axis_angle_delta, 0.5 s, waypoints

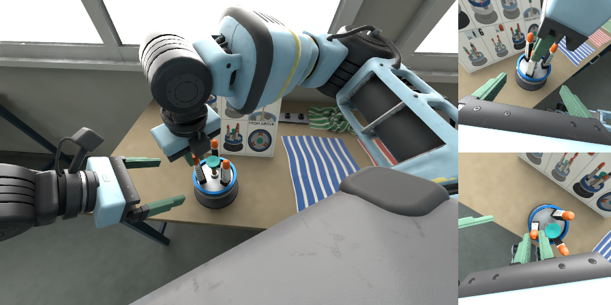R 428 -53 997, 18 1 -98, 26 -97 3, 17. L 402 23 989, 20 -76 -62, -97 -25 -1, 108. Base. Head -25 50. Camera 193 -32 1281, 58 -27 -77, -42 -91 0

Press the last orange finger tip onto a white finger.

right position: 0.0 0.0 -0.4; gripper: 1.1
left position: 0.0 0.0 0.0
base: 0.0 0.0 0.0
head: 0.1 0.1
